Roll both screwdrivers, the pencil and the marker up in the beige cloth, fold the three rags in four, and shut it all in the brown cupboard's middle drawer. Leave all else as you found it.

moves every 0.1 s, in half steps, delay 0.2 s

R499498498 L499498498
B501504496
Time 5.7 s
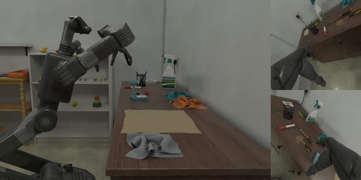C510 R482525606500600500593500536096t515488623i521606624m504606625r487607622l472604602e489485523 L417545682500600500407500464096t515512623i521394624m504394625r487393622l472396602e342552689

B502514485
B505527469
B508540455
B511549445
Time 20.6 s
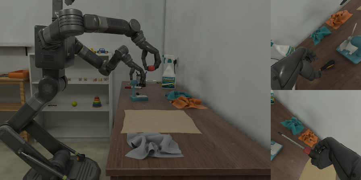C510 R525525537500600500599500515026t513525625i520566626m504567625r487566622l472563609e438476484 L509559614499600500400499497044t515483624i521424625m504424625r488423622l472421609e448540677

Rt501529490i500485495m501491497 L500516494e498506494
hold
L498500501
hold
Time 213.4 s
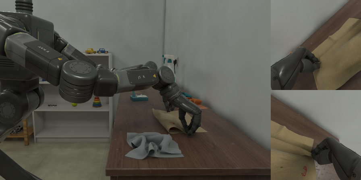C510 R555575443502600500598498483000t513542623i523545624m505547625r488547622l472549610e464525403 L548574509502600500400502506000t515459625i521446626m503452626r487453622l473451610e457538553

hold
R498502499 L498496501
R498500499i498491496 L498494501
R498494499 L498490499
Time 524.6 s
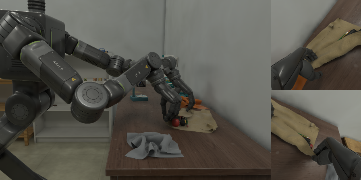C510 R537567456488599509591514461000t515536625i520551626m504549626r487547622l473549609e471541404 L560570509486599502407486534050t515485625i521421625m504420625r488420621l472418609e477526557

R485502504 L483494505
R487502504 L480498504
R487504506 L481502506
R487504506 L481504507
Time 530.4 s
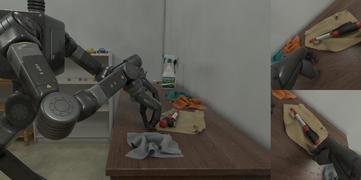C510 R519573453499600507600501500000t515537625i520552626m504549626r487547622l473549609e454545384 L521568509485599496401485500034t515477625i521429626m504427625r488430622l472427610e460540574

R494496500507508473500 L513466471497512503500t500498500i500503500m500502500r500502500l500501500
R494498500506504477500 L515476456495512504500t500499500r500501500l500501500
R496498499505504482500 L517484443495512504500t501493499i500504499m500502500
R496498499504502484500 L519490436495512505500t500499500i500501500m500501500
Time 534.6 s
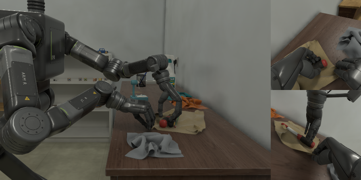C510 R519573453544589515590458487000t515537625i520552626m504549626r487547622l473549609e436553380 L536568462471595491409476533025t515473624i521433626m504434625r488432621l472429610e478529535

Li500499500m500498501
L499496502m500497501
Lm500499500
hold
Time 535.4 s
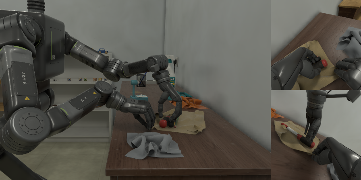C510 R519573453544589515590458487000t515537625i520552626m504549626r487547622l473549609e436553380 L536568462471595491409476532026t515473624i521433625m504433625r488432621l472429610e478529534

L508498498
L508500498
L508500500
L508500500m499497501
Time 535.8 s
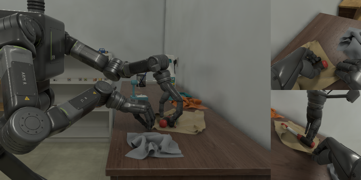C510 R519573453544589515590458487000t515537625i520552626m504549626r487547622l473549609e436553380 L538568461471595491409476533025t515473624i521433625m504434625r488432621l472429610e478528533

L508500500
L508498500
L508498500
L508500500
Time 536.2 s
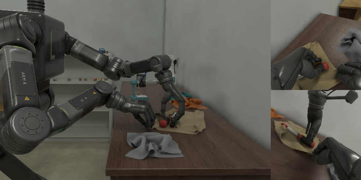C510 R519573453544589515590458487000t515537625i520552626m504549626r487547622l473549609e436553380 L540568461471595491409476533025t515473624i521433625m504434625r488432621l472430610e479527531

L508500500m500496501
L508500500
L508498498
L508500498
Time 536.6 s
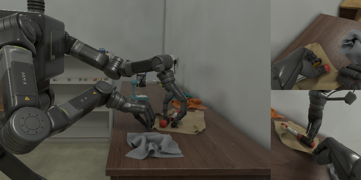C510 R519573453544589515590458487000t515537625i520552626m504549626r487547622l473549609e436553380 L542568460471595491409476533026t515473624i521433625m504432625r488432621l472429610e479525530

L508498498
L508498500
L508498498
L508498498
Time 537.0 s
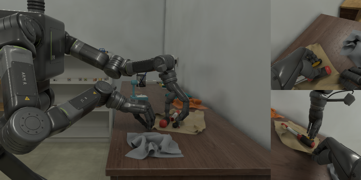C510 R519573453544589515590458487000t515537625i520552626m504549626r487547622l473549609e436553380 L543568460471595491409476533026t515473624i521433625m504431625r488432621l472429610e480524528

L504498499m501500500
Lm501502500
hold
Lm500502499
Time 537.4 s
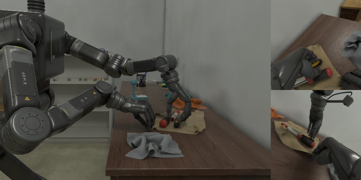C510 R519573453544589515590458487000t515537625i520552626m504549626r487547622l473549609e436553380 L545568459471595491409475533027t515474624i521433625m504430626r488432621l472429610e480523526

hold
L499498502501498498500t500501500i500499500m499500500r500499500
L501498502501498496500
L501498502501496489500m500499500e502498516
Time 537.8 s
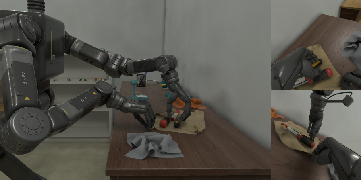C510 R519573453544589515590458487000t515537625i520552626m504549626r487547622l473549609e436553380 L545568459472596491408476532026t515474624i521433625m504432625r488432621l472429610e480523527

L503498503503494482500e506496527
L505498505504490478500e506492534
L506500507505490474500e506494529
L505502505502492479500e505492524
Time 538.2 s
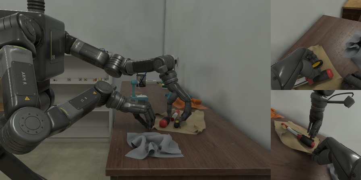C510 R519573453544589515590458487000t515537625i520552626m504549626r487547622l473549609e436553380 L546568459480598492406483529028t514474624i521432625m504431625r488431622l472429610e481523531

L501510504501496489500
L502514506e502496506
L499516504
L499514504
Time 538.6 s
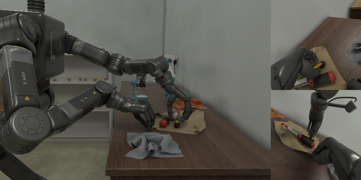C510 R519573453544589515590458487000t515537625i520552626m504549626r487547622l473549609e436553380 L548570460491599493403493524028t514474624i521432625m504431625r488431622l472429610e481522534

L499512502
L498508501
L498506501e502496499
Le502494501
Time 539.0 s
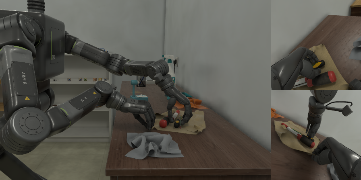C510 R519573453544589515590458487000t515537625i520552626m504549626r487547622l473549609e436553380 L548573461491599493403493524028t514474624i521432625m504431625r488431622l472429610e481522534

hold
hold
Lt501497500i500503500m500502500r500503500l500503500
Lt501495500i500505500m500505500r500505500l500506500
Li500505500r500505500
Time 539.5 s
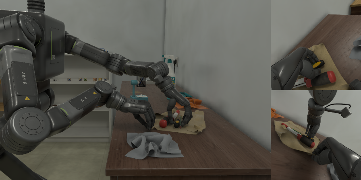C510 R519573453544589515590458487000t515537625i520552626m504549626r487547622l473549609e436553380 L548574461491599493403493524028t514474624i521432625m504431625r488431622l472430610e481522534

Lt500501500i500505500m500502500r500505500l501506500
Lt500499500i500501500r500505500
Lt501491498i500504499m500502499
Lt502482495i500507497m500504498r500502500
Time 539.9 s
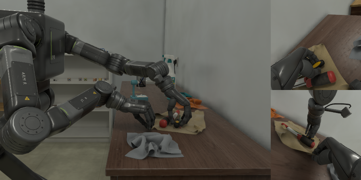C510 R519573453544589515590458487000t515537625i520552626m504549626r487547622l473549609e436553380 L548573461491599493403493524022t515473625i521437626m504435625r488438622l472437610e481522534

Lt501484496m500503499
Lt501484495i499509497m500505498r500502499l500502500
Li499511497m500505499r500502499
Lt501483495
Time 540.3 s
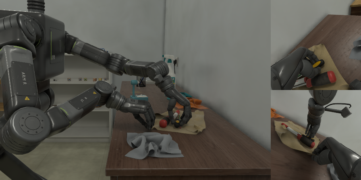C510 R519573453544589515590458487000t515537625i520552626m504549626r487547622l473549609e436553380 L548573461491599493403493524019t516470624i521436625m504435625r487440622l473439610e481522534

Li500512497
Lt501482494i500513496m500506498
hold
hold
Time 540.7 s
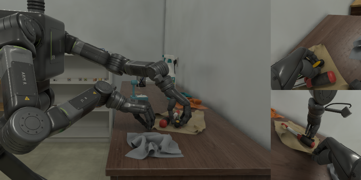C510 R519573453544589515590458487000t515537625i520552626m504549626r487547622l473549609e436553380 L548573461491599493403493524019t516470624i521436626m504436625r487441621l473440610e481522534

hold
hold
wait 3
L499498502
L499492502
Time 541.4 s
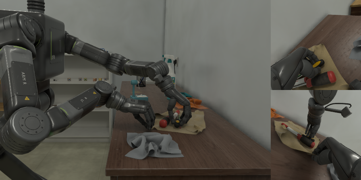C510 R519573453544589515590458487000t515537625i520552626m504549626r487547622l473549609e436553380 L548573460491599493403493524018t516469624i521436626m504436625r487441621l473440610e481522534

L499488502
L499482502
L499480502
L499480502
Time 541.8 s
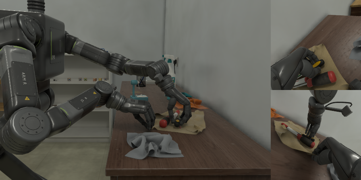C510 R519573453544589515590458487000t515537625i520552626m504549626r487547622l473549609e436553380 L548571461491599493403493524018t516469624i522436626m504437625r487441621l473440610e482521534

L498484501
L498488501t500482494
L498490501
hold
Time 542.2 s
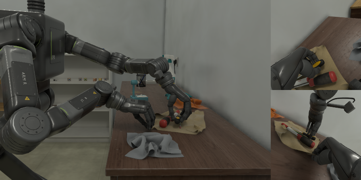C510 R519573453544589515590458487000t515537625i520552626m504549626r487547622l473549609e436553380 L548569461491599493403493524018t515469624i522436626m504437625r487441621l473440610e482520535

hold
hold
L500498506
L501498510
L505498517
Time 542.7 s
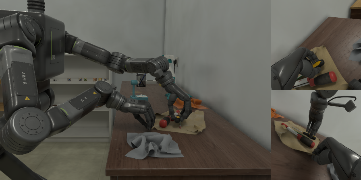C510 R519573453544589515590458487000t515537625i520552626m504549626r487547622l473549609e436553380 L548569461491599493403493524018t515469624i522436626m504437625r487440621l473440610e482520535

L506498521
L510498528502500499500
L511498530
L512498534
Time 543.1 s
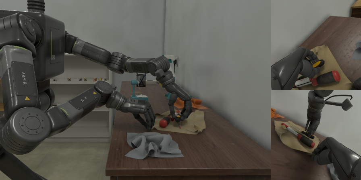C510 R519573453544589515590458487000t515537625i520552626m504549626r487547622l473549609e436553380 L549569464491599494403493524018t515469624i522436626m504437625r487440621l473440610e482520537

L512498534
L512498534
L511498532501500498500
L511504530
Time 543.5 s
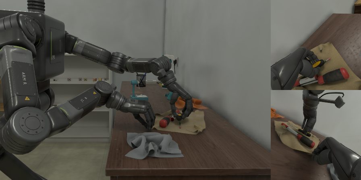C510 R519573453544589515590458487000t515537625i520552626m504549626r487547622l473549609e436553380 L552569470491599494403493524018t515469624i522436626m504437625r487440621l473440610e482520541

L510512526e500498515
L506518521
L505518517
L501514510
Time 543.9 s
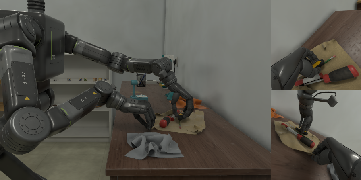C510 R519573453544589515590458487000t515537625i520552626m504549626r487547622l473549609e436553380 L554571476492600495403494524018t515469624i522436626m504437625r487440621l473440610e482520544

L500510508
hold
hold
hold
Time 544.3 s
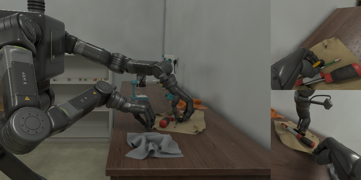C510 R519573453544589515590458487000t515537625i520552626m504549626r487547622l473549609e436553380 L555574477492600495403494524018t515469624i522436626m504437625r487440621l473440610e481521544

hold
Lt501485495i499511496m501504498
Lt500494499i499505499m500502500r500501500
Lt500501500i500499500m500499500r500499500
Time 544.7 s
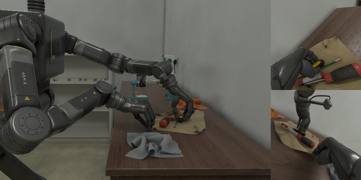C510 R519573453544589515590458487000t515537625i520552626m504549626r487547622l473549609e436553380 L555574477492600495403494524018t515470624i521437625m504437625r487440621l473440610e481521544

Ll500499500
Lt500501500i501498500m500498500r500497500l500497500
Lt500501500i500498500m500497500r500497500l500496500
Lt500504500i500495500m500495500r500494500l500494500
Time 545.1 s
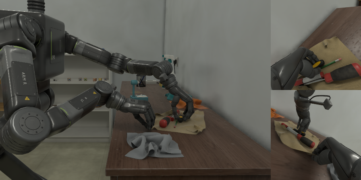C510 R519573453544589515590458487000t515537625i520552626m504549626r487547622l473549609e436553380 L555574477492600495403494524022t515472624i522435626m504435625r487439621l473439610e481521544

Lt500506500i500494500m500495500r500491500l501491500
Lt500505500i500496500m500496500r500492500l500491500
Ll500493500
hold
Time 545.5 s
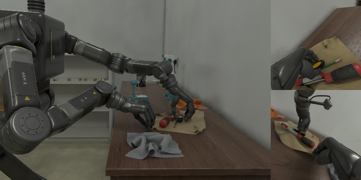C510 R519573453544589515590458487000t515537625i520552626m504549626r487547622l473549609e436553380 L555574477492600495403494524032t515477624i522429626m504430625r487430621l473430610e481521544

hold
hold
hold
hold
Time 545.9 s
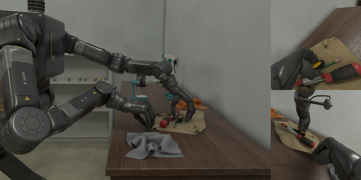C510 R519573453544589515590458487000t515537625i520552626m504549626r487547622l473549609e436553380 L555574477492600495403494524034t515478624i522429626m504429625r487428621l473426610e481521544

hold
hold
hold
L498494501t500504500i499496500m500496500r500496500l500496500
L498488501498502501500t500507500i499493500m500493500r500493500l500493500
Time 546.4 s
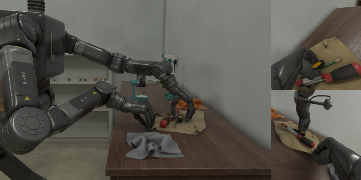C510 R519573453544589515590458487000t515537625i520552626m504549626r487547622l473549609e436553380 L555574477492600495403494524034t515478624i522429626m504429625r487428621l473426610e481521544

L498478501498506501500
L496472501496508501500
L496466499496510501500
L493466498495510504500
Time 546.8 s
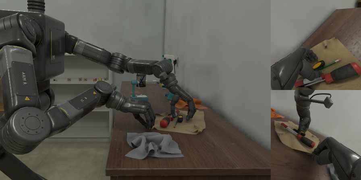C510 R519573453544589515590458487000t515537625i520552626m504549626r487547622l473549609e436553380 L555571477492600494404493526046t515483624i521422626m504423625r487422621l473420610e482520545

L488470493497508503500
L478480488
L470488482500502500500
L465494481
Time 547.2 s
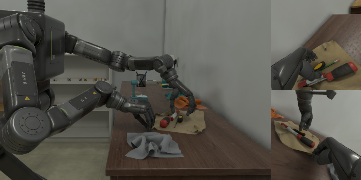C510 R519573453544589515590458487000t515537625i520552626m504549626r487547622l473549609e436553380 L553566475490599492406492532047t515484624i521422626m504422625r487422621l473420610e482518546

L465496481
L465496479
L465496479
L463496479
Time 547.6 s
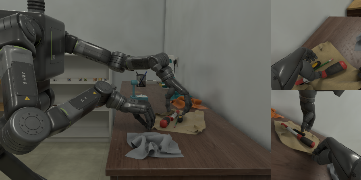C510 R519573453544589515590458487000t515537625i520552626m504549626r487547622l473549609e436553380 L547565471490599493406493533047t515484624i521422626m504422625r487422621l473420610e482520547

L463496479
L465498479
L467500480e499502498
L473506485
